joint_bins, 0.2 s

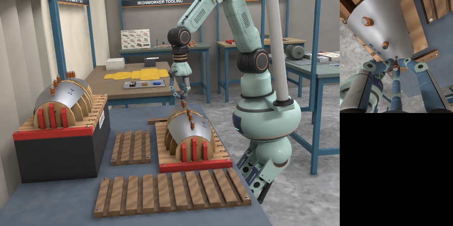R joints -31 9 113 -6 50 95, 350 207 158, 0 -1 -100, 49 -87 0, 9, tips 0 -14 146, 10 6 146, -11 6 147. Torso joints 262. Base. Camera 505 1695 517, -6 -96 -28, -100 8 -5

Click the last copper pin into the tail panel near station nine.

132 132 127 134 127 121 0 128 131 126 125 126 126 132 126 125 128 128 128 128
